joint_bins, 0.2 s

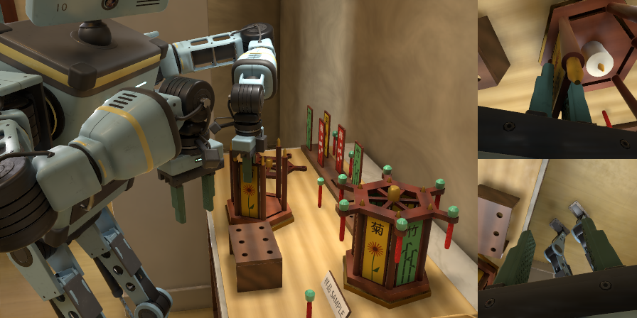R joints 109 50 -74 121 96 -103 99, 411 -218 266, 0 0 -100, -48 -88 1, 52. L joints 123 36 -109 121 -88 75 83, 394 136 165, -1 0 -100, 1 100 0, 10. Torso joints 450. Base. Camera 744 -874 683, -32 86 -40, 94 34 -3

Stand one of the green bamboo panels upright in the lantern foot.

127 128 127 127 127 129 127 120 133 128 130 128 135 130 126 48 129 128 128 128
